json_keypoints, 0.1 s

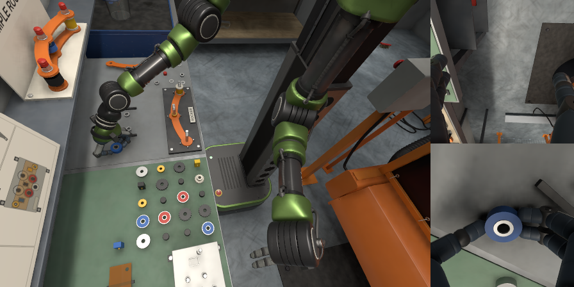R 621 86 3, 0 0 -100, -75 -66 0, 33, tips 0 -26 129, 12 25 130, -12 25 130. L 161 541 95, 3 8 -100, -100 7 -2, 126, tips 0 75 145, 12 -74 147, -12 -74 147. Base. Camera 417 519 702, -21 -49 -84, -97 20 12
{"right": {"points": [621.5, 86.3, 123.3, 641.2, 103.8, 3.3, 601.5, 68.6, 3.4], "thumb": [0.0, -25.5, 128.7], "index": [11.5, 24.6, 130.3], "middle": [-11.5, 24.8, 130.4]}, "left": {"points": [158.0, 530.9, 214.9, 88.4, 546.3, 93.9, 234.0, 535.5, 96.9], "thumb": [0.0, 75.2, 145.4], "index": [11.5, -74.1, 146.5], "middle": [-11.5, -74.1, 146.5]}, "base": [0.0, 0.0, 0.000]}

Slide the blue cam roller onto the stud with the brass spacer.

{"right": {"points": [618.9, 86.0, 136.2, 632.9, 98.4, 16.1, 604.4, 73.3, 16.2], "thumb": [0.0, -20.9, 126.6], "index": [11.5, 19.5, 128.6], "middle": [-11.5, 19.5, 128.7]}, "left": {"points": [157.7, 530.6, 215.1, 88.2, 546.1, 94.0, 233.9, 535.3, 97.2]}}
